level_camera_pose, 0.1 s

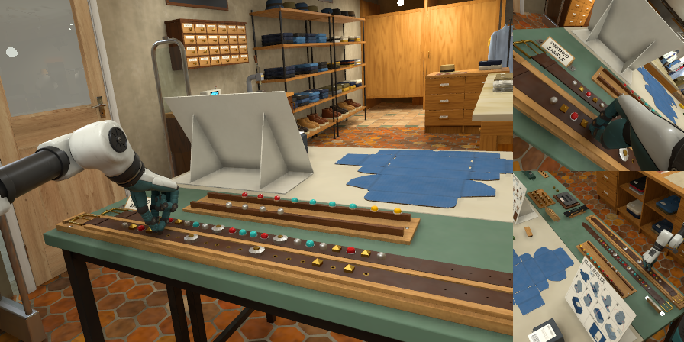R -236 303 744, 1 100 0, 47 0 88, 0, tips 16 43 124, 24 49 125, 6 49 123, -10 41 58, -22 41 52. Base. Camera 343, -3 27 96, 100 10 0
R441576436501600500547500588000t500500500i500500500m500500500r500500500l500500500 B500500500

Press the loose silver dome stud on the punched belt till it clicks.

R441571436500600500547500588017t499486501i501515501m500516502r500499505l501498506
